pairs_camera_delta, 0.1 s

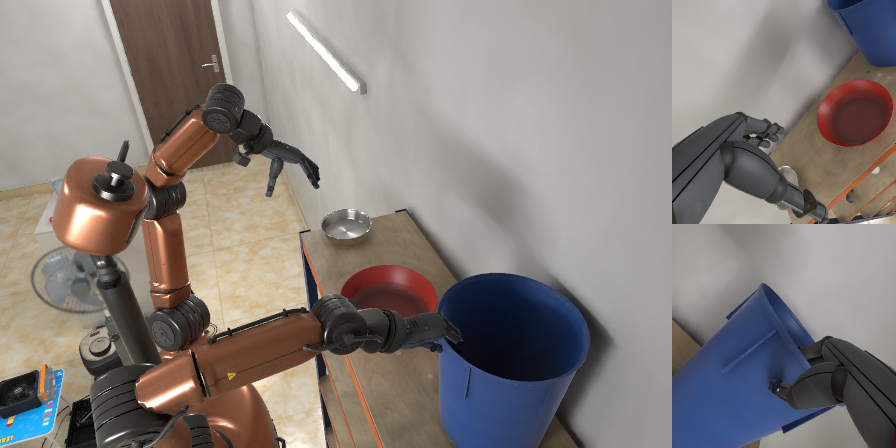R 175 209 833, 45 66 60, 86 -50 -8, 1, tips 14 40 102, 18 54 105, 3 52 104, -11 54 102. L -90 -74 1026, 6 81 59, -96 21 -19, 81, tips 13 10 103, 18 -89 104, 3 -89 105, -11 -90 102. Camera 2393, -6 -81 -59

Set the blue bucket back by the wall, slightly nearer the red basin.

R: position x=+0 y=+0 z=+0 grip=+24 thumb thumb_x=-1 thumb_y=-19 thumb_z=+1 index index_x=+0 index_y=+12 index_z=+0 middle middle_x=+0 middle_y=+11 middle_z=+0 ring ring_x=+0 ring_y=+10 ring_z=+0 | L: position x=+0 y=+0 z=+0
